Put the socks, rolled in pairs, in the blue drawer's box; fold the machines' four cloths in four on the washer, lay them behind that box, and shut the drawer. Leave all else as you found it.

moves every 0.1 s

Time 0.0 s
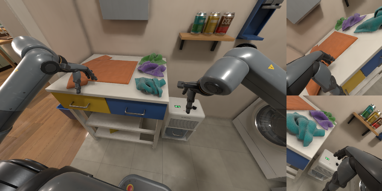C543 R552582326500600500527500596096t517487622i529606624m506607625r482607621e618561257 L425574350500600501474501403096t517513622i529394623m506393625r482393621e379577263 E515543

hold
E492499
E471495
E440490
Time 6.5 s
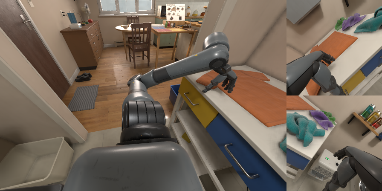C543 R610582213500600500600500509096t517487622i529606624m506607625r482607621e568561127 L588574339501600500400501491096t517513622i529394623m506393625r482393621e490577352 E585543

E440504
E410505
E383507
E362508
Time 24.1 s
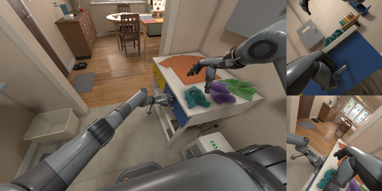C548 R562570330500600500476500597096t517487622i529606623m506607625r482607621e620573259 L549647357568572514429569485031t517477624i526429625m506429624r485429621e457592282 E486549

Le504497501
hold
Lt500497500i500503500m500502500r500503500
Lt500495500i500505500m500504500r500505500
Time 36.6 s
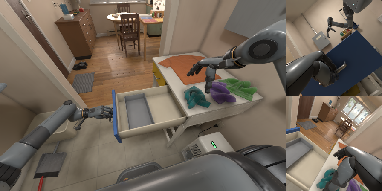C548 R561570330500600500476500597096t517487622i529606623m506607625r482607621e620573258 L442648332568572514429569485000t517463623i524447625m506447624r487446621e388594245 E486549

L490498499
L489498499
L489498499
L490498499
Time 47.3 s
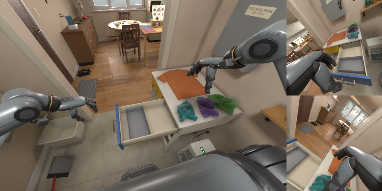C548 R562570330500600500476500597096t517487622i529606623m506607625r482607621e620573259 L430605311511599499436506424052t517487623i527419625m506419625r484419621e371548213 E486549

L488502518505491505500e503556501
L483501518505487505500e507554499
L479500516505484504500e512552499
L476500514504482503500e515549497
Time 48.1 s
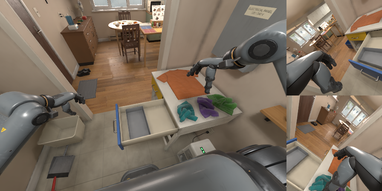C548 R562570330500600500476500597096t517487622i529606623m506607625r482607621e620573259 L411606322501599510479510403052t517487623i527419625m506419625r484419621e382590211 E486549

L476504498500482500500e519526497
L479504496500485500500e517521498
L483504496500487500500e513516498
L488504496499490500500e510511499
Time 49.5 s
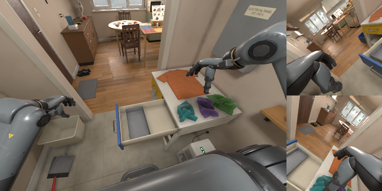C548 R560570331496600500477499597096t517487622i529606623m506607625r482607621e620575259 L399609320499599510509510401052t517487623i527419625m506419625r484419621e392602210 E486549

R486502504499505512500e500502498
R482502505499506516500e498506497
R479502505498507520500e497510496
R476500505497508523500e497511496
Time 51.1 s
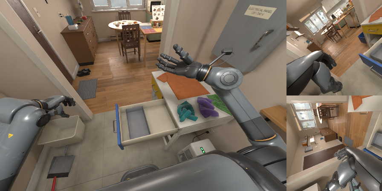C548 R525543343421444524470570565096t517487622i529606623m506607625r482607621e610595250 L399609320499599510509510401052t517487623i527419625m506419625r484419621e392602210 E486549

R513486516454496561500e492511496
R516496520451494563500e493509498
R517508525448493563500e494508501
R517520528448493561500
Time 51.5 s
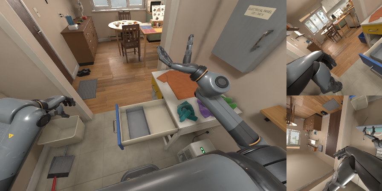C548 R534541354485433573409538515096t517487622i529606623m506607625r482607621e607599249 L399609320499600510509510401052t517487623i527419625m506419625r484419621e392602210 E486549

R516530529449496558500
R514539529451499552500e497503506
R513545526454502546500
R511550521456506540500
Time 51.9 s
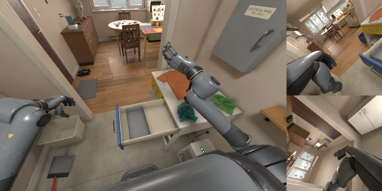C548 R541560367514501599407465513096t517487622i529606623m506607625r482607621e605601252 L399609320499599510509510401052t517487623i527419625m506419625r484419621e392602210 E486549

R510551516458508534500
R509549510460509528500e498501511
R507545503463510523500
R505542497466510519500
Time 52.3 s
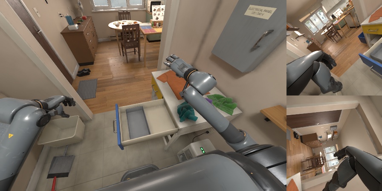C548 R545584371512563577434447553096t517487622i529606623m506607625r482607621e604602256 L399609320499600510509510401052t517487623i527419625m506419625r484419621e392602210 E486549

R503538492469509515500
R502533489471508512500
R500527487474507510500e497501509
R499523485477506508500
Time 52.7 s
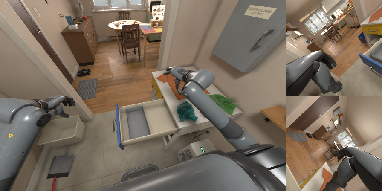C548 R546600365503591542452465581096t517487622i529606623m506607625r482607621e603602260 L399609320499599510509510401052t517487623i527419625m506419625r484419621e392602210 E486549

R499519485480505506500
R499515487483504505500
R499511488486503503500
R499508490489502502500
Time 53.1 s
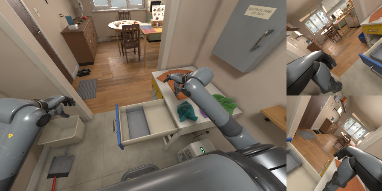C548 R545607358498599516460484590096t517487622i529606623m506607625r482607621e603602262 L399609320499599510509510401052t517487623i527419625m506419625r484419621e392602210 E486549

R499505493493502502500
R500503497496501501500
hold
R500500500
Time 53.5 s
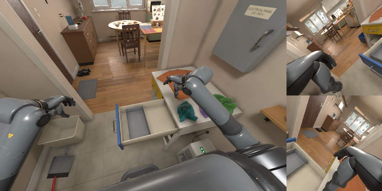C548 R544609356496600509462490592096t517487622i529606623m506607625r482607621e603602263 L399609320499599510509510401052t517487623i527419625m506419625r484419621e392602210 E486549

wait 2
E507498
E527494
E549490
E557489
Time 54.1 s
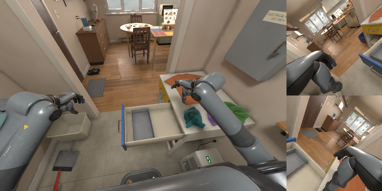C547 R560609349497600509474490596096t517487622i529606623m506607625r482607621e606602249 L411609331501599510497510401052t517487623i527419625m506419625r484419621e390603223 E493547

E545491
hold
hold
hold
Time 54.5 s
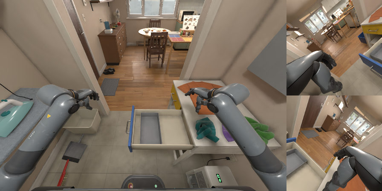C545 R574610340498600510485490598096t517487622i529606623m506607625r482607621e608603236 L424610341502599510485510402052t517487623i527419625m506419625r484419621e390603236 E500546

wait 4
B500500502
B500500505
B500500511
B500500516
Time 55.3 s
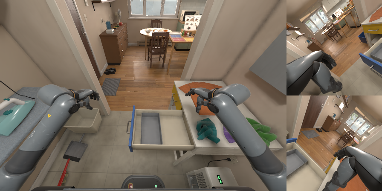C545 R574610340498600510486490598096t517487622i529606623m506607625r482607621e608603236 L424610341502600510485510402052t517487623i527419625m506419625r484419621e390603236 E500546

B500500521
R499500500 L499500499 B500500525
R499500500 L499500499 B500500529
B500500534
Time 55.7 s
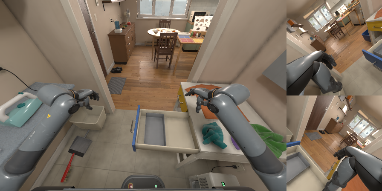C545 R574610340498600510486490598096t517487622i529606623m506607625r482607621e608603236 L424610341502600510485510402052t517487623i527419625m506419625r484419621e390603236 E500546

B500500538
B500500542
B500500545
B500500549
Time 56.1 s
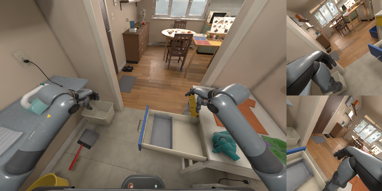C545 R574610340498600510486490598096t517487622i529606623m506607625r482607621e608603236 L424610341502600510485510402052t517487623i527419625m506419625r484419621e390603236 E500546

R499500500 B500500553
L499500500 B500500557
B500500560
B500500564
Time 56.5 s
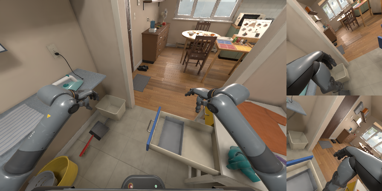C545 R574610340498600510486490598096t517487622i529606623m506607625r482607621e608603236 L424610341502600510485510402052t517487623i527419625m506419625r484419621e390603236 E500546

L500500499 B500500567
B500500570
B500500573
B500500575
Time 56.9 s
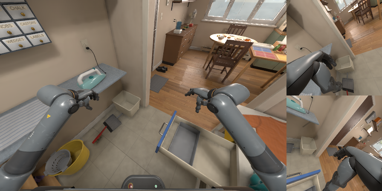C545 R574610340498600510486490598096t517487622i529606623m506607625r482607621e608603236 L424610340502600510485510402052t517487623i527419625m506419625r484419621e390603236 E500546

B500500578
B500500580
B500500582
R499499500 B500500583
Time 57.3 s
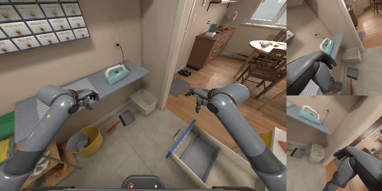C545 R574610340498600510486490598096t517487622i529606623m506607625r482607621e608603236 L424610340502600510485510402052t517487623i527419625m506419625r484419621e390603236 E500546

B500500584
R500500500 B500500585
L499500499 B500500586
B500500587
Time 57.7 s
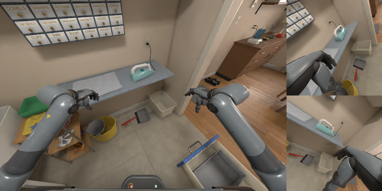C545 R574610340498600510486490598096t517487622i529606623m506607625r482607621e608603236 L424610340502600510485510402052t517487623i527419625m506419625r484419621e390603235 E500546

B500500588
L500499500 B500500588
B500500587
B500500586
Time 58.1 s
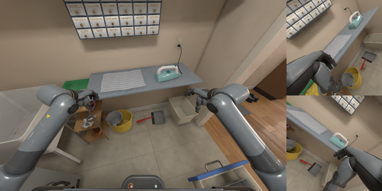C545 R574610340498600510486490598096t517487622i529606623m506607625r482607621e608603236 L424610340502600510485510402052t517487623i527419625m506419625r484419621e390603236 E500546

B500500585
B500500585
B500500584
B500500582
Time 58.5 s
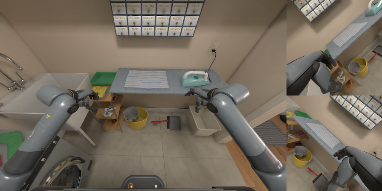C545 R574610340498600510486490598096t517487622i529606623m506607625r482607621e608603236 L424610340502600510485510402052t517487623i527419625m506419625r484419621e390603236 E500546

B500500580
B500500578
B500500576
B500500574
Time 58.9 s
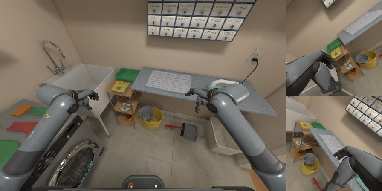C545 R574610340498600510486490598096t517487622i529606623m506607625r482607621e608603236 L424610340502600510485510402052t517487623i527419625m506419625r484419621e390603236 E500546

B500500571
L501500500 B500500568
B500500564
B500500561
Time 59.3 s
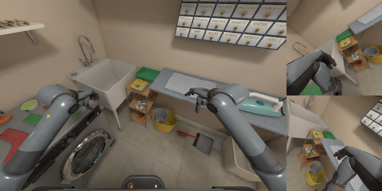C545 R574610340498600510486490598096t517487622i529606623m506607625r482607621e608603236 L424610340502600510485510402052t517487623i527419625m506419625r484419621e391603236 E500546

B500500558
B500500554
R501500499 B500500550
B500500546
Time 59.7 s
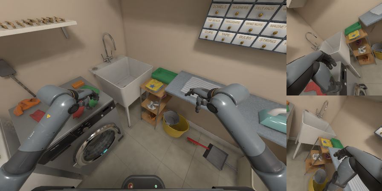C545 R574610340498600510486490598096t517487622i529606623m506607625r482607621e608603236 L424610340502599510485510402052t517487623i527419625m506419625r484419621e391603236 E500546

B500500543
B500500539
B500500534
L501500500 B500500529
